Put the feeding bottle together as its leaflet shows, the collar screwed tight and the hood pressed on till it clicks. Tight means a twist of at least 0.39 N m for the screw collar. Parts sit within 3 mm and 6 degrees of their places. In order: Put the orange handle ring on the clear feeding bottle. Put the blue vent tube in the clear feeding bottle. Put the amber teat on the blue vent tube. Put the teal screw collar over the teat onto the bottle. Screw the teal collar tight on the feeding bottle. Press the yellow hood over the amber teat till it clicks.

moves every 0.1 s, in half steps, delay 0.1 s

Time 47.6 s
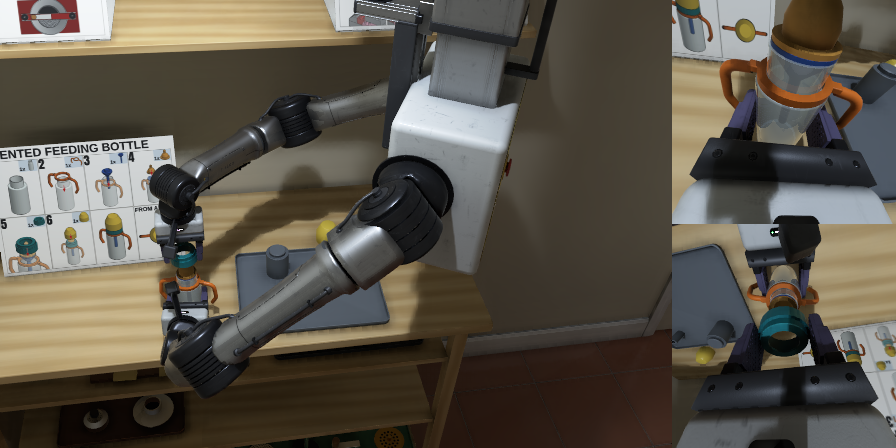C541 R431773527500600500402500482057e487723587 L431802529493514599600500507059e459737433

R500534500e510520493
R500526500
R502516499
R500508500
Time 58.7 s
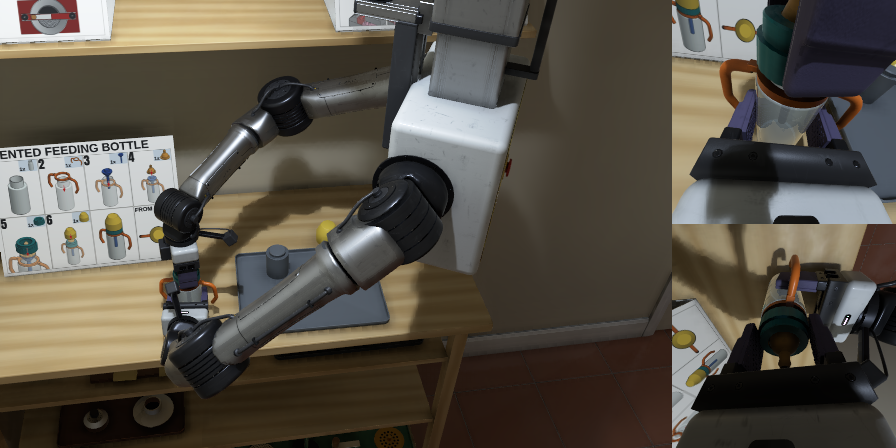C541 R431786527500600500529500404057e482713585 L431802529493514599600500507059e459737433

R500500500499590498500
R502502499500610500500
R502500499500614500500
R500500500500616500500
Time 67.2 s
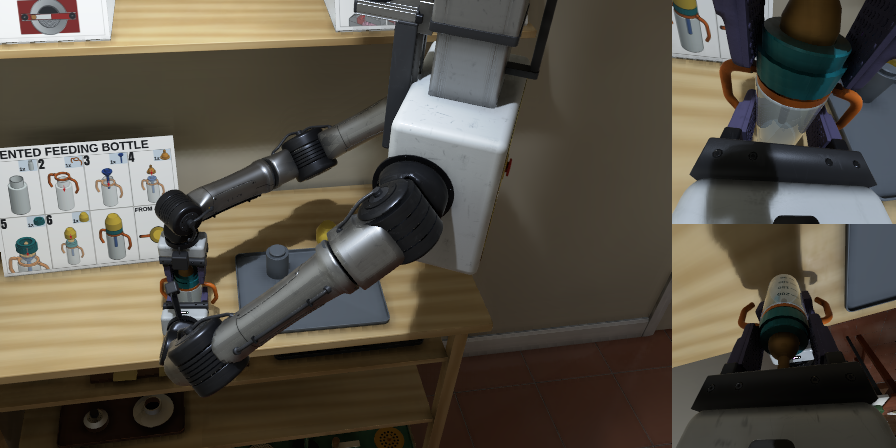C541 R431787527500600500600500496057e496739577 L431802529494513599600500506059e459736434

R499500498500526500500
hold
hold
R498500501500506500514 L498500501500494500514
R500500500500506500513
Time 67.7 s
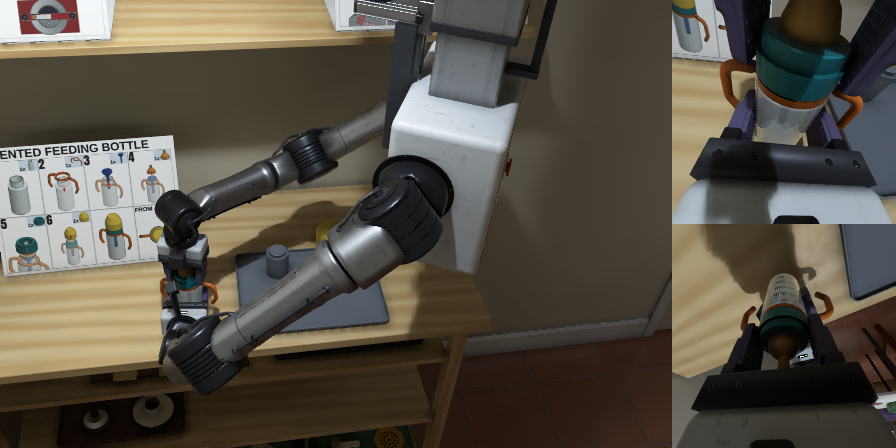C541 R431787527500600500599500483057e496740576 L431802529495514599600500505059e458736434

hold
R500500500
hold
hold
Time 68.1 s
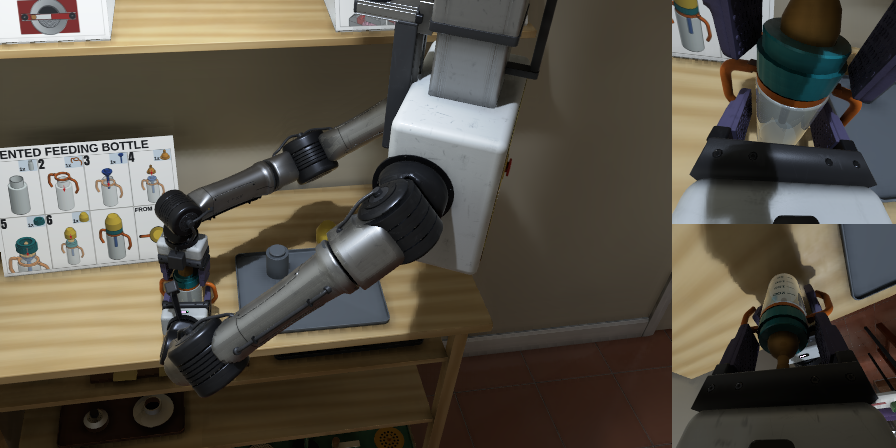C541 R431787527500600500598500481070e496740576 L431802529493514599600500507073e459736433

R500494500 L501500494
R500466500 L503494466
R496432501 L504482439
R484404501503500508500 L501444438
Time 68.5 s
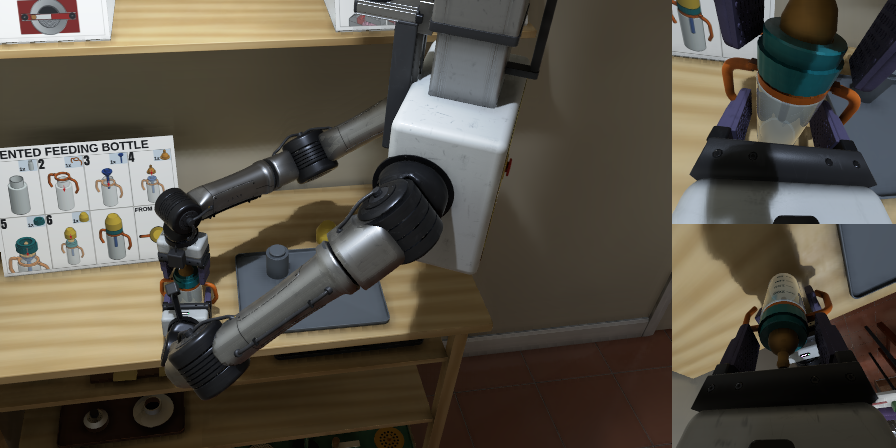C541 R431784527500600500598500481070e496739577 L432802527493514599600500507073e459736431

R469388507506500515500 L502404460
R453382513510500522500 L502382479
R443386515514500527500e458428517 L509382492498502501500
R437390514514500531500e458420517 L530396516491504501500
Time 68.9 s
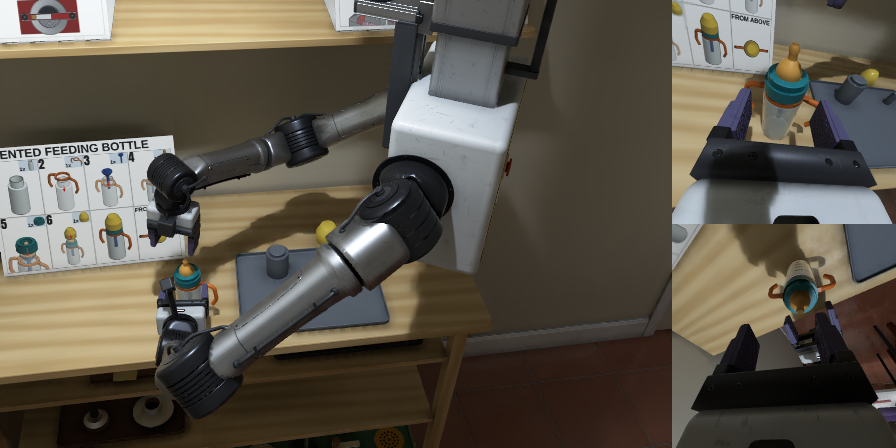C541 R425762528490599504598511481070e490730580 L432784517492514599600500508073e458724415

R435390518514500534500e465428509 L552416544484504501500
R436390517516500533500 L572446569480504502500
R438392516514500531500 L583476581477506502500
R449408514512500528500 L585496587477508502500
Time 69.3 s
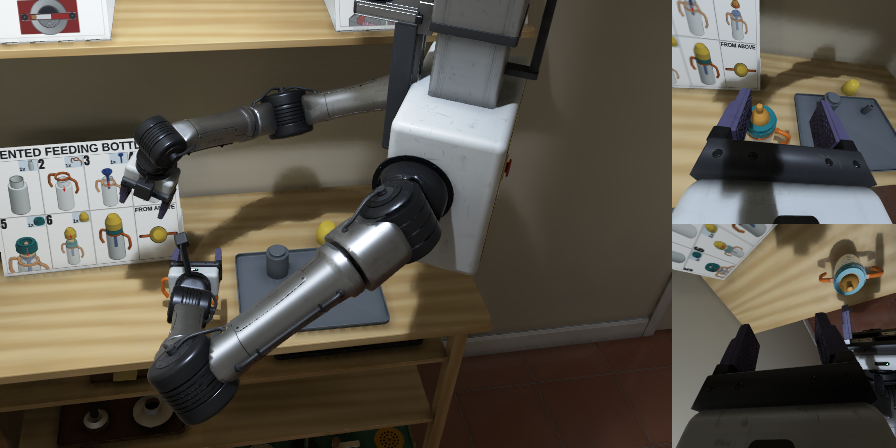C541 R411738532466593515592536483070e482714582 L442766525494525597600502506073e459718409

R461430510509500520500 L583506588477508502500e522586560
R479464505505500511500 L585510587475506503500e515576575
L584510586475506503500
L582510587477508502500
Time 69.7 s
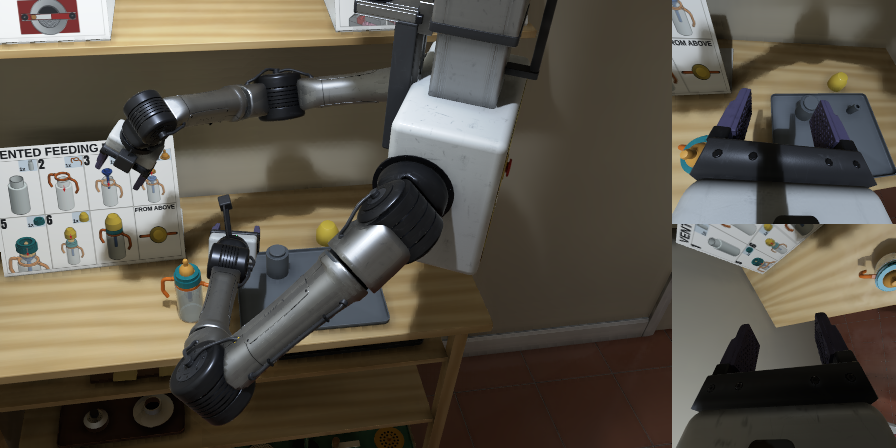C541 R403722534453586521585550486070e479705581 L461767544499542591600504499073e463735421

L585510587476508500500
L585510587474508501500e500532619
L585512587477510502500e500520624
L582520587477510502500e508516624
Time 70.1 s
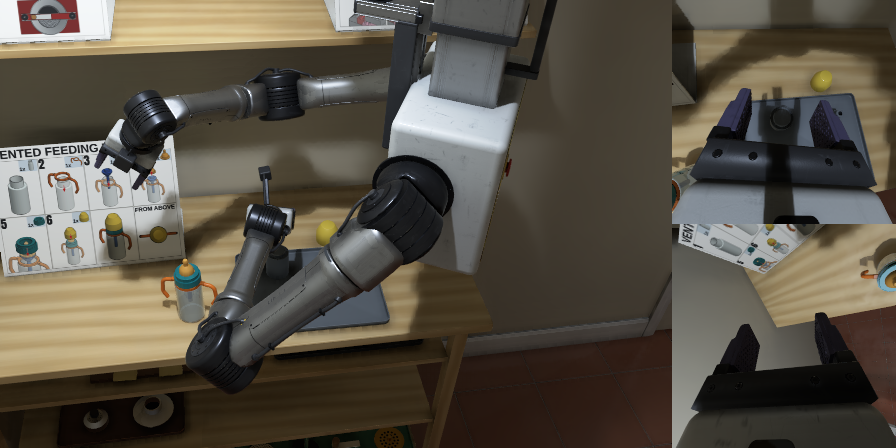C541 R403723534453585521585551486070e479705581 L479769562504557582600504493073e464745444

L581530582476510500500e518514624
L578546577476510500500e526510615
L572562572478510500500e536510604
L560580558480508499500e544512584
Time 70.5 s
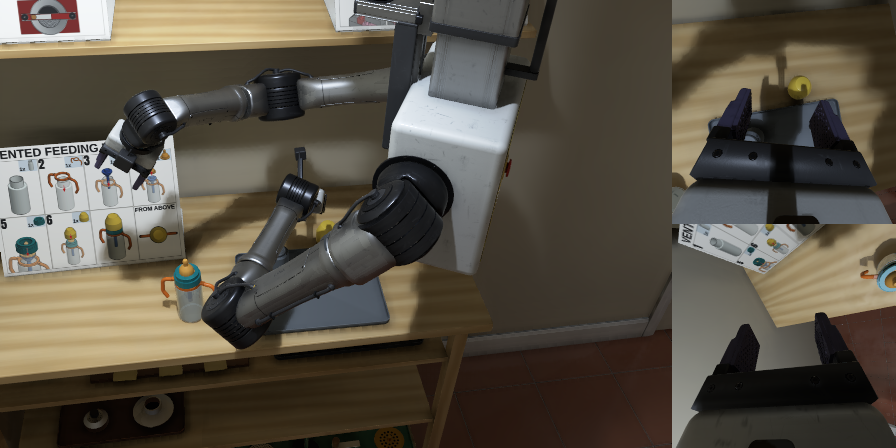C541 R403723534453585521585551486070e479705581 L496776581509571570599503484073e467748470

R500500500 L549592546484506499500e546516566
L534586532487506499500
L521568520493504500500
L508538509497502499500
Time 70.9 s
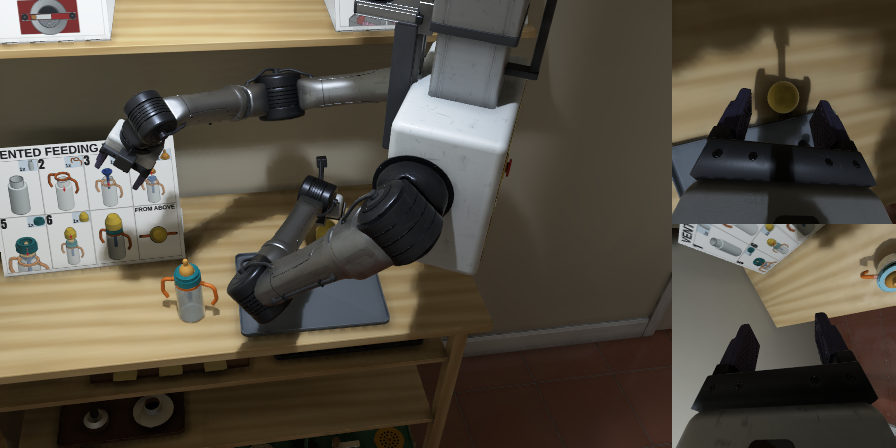C541 R403723534453585521585551486070e479705581 L507794591513579560598500479073e477751486

hold
hold
hold
hold
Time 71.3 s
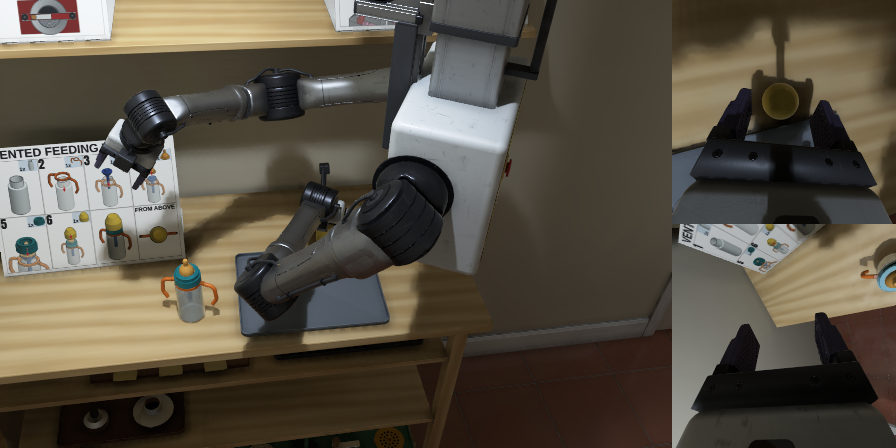C541 R403723534453585521585551486070e479705582 L508798593514580559598500478073e479752488

hold
L499500498
hold
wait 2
L501522509498500501500
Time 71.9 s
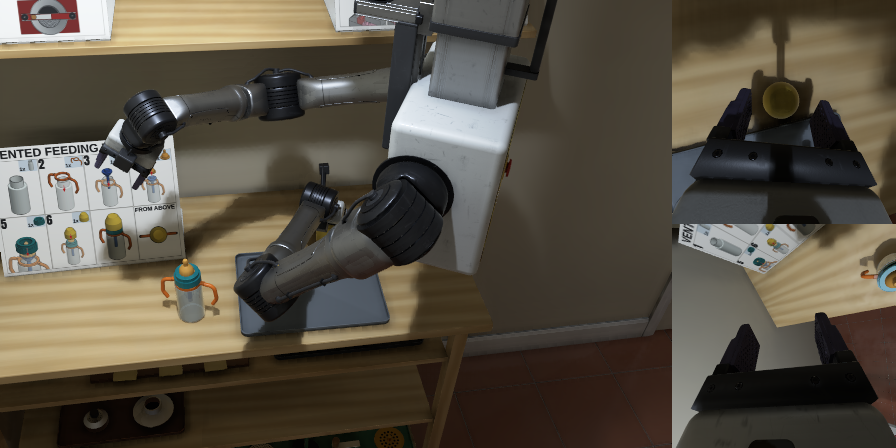C541 R403723534453585521585551486070e479705582 L508798592514580559598500478073e479752487

L503544515
L505548518
L506542515
L502536513
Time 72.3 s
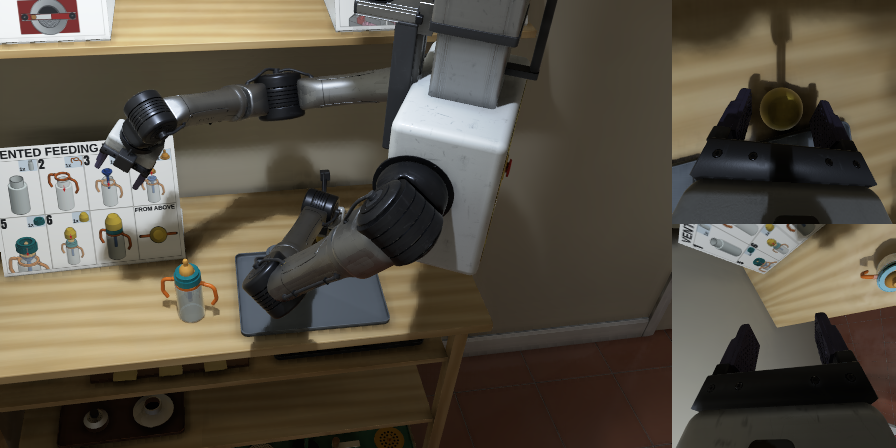C541 R403723534453585521585551486070e479705582 L509807595513580558598500478073e482753490

L501530509
L501516504
hold
hold
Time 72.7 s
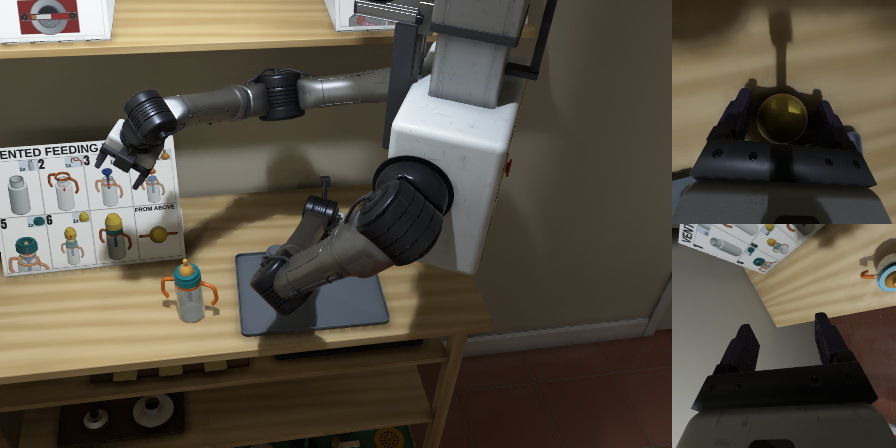C541 R403723534453585521585551486070e479705582 L509812597513580558598500478073e486754493

L500500500500500500460
L500500500500500500460
L500500500500500500460
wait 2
L500500500500500500460
